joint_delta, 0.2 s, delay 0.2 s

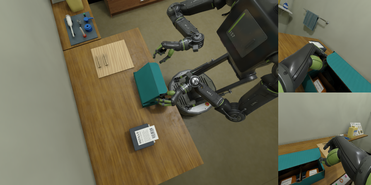R joints 46 32 -75 133 -21 -105 117, 463 -91 959, 69 27 -67, 65 -63 43, 19, tips 15 23 125, 15 71 125, 7 43 74, -10 41 64, -22 40 59. L joints 16 21 -50 110 -54 -74 146, 529 119 896, 91 -31 -27, -37 -91 -20, 0, tips 17 -39 124, 24 -54 127, 6 -50 122, -10 -43 56, -22 -42 51. Torso joints 398. Base. Camera 685 280 1631, -8 -30 -95, -96 30 -1

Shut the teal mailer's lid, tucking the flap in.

R607464590431802576305500t500500500i500500500m500500501r500499501l501499501 L499503499498500503501500t491477490i496517492m500504497r500500500l500500500 B500500500
